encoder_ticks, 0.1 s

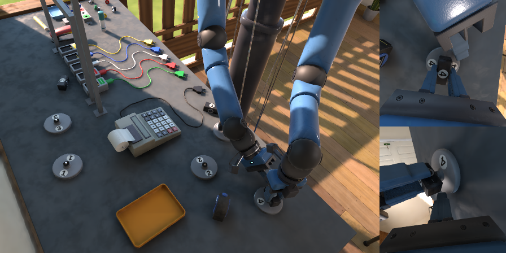R joints -39 22 52 56 -35 -161, 497 258 896, 25 81 -53, -14 -51 -85, 0. L joints 5 19 80 0 -99 30, 552 258 922, 1 0 -100, -58 81 0, 28. Torso joints 793. Base. Camera 1015 114 1678, -60 -19 -78, -41 91 9
1605,2302,2640,2683,1648,216,0,2109,2269,2961,2050,917,2394,28,793,0,0,2048

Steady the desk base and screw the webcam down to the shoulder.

1604,2318,2599,2689,1653,206,0,2108,2274,2953,2050,914,2059,0,792,0,0,2048
